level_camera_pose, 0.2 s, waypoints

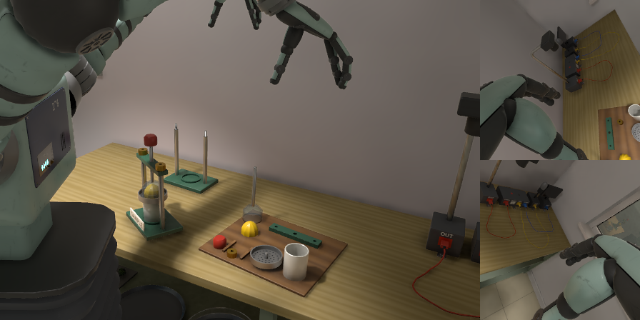R 109 144 664, 0 100 0, 100 0 3, 81, tips 13 -10 103, 18 89 104, 3 90 105. L -9 106 1027, 0 100 0, -100 0 -3, 81, tips 13 10 103, 18 -89 104, 3 -90 105. Base. Camera 723, 2 39 92, 100 -4 0
R527536416500600500600500503081t500500500i500500500m500500500 L498527507500600500400500497081t500500500i500500500m500500500 B500500500

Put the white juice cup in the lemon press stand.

L498526507 B503503488
